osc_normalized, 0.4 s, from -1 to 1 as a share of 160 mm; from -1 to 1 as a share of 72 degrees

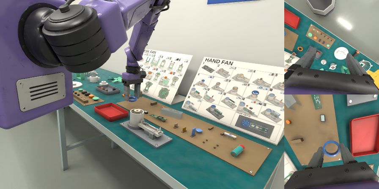R 543 -117 56, 1 0 -100, -92 38 -1, 53. L 510 280 329, 0 0 -100, 0 100 0, 94. Base. Camera -196 -498 342, 87 38 -31, 42 -90 6

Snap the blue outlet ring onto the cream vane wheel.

[-0.445, -0.302, 0.156, 0.000, 0.000, 0.000, 0.12, 0.000, 0.000, 0.000, 0.000, 0.000, 0.000, -1.00, 0.000, 0.000, 0.000]
